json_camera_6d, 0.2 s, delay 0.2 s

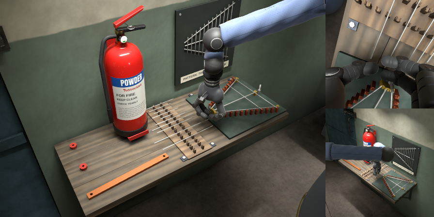R 199 37 1309, 3 77 63, -78 -38 50, 3, tips 0 -14 158, 15 12 160, -15 12 160. Base. Camera 925, -2 -77 -63
{"arm": {"position": [0.199, 0.037, 1.309], "rotation": [-0.624, 0.508, -0.593, -0.781, -0.379, 0.497], "gripper": 0.003, "thumb": [0.000, -0.014, 0.158], "index": [0.015, 0.012, 0.160], "middle": [-0.015, 0.012, 0.160]}, "base": [0.000, 0.000, 0.000]}

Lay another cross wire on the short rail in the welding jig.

{"arm": {"position": [0.160, 0.081, 1.286], "rotation": [-0.822, 0.378, -0.426, -0.568, -0.507, 0.648], "gripper": 0.003, "thumb": [0.000, -0.014, 0.158], "index": [0.015, 0.012, 0.160], "middle": [-0.015, 0.012, 0.160]}, "base": [0.000, 0.000, 0.000]}
